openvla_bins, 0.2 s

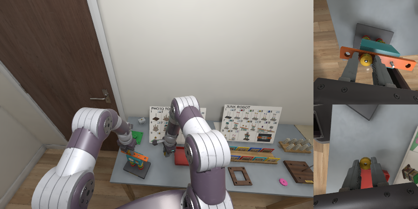R 62 312 860, -9 75 65, -35 -64 69, 25. L -164 282 803, 0 74 68, 94 23 -25, 33. Base. Head -17 43. Camera 1742, 0 -73 -69

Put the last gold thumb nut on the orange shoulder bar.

128 128 128 128 128 128 43 128 128 129 128 188 185 59 128 128 128 128 128
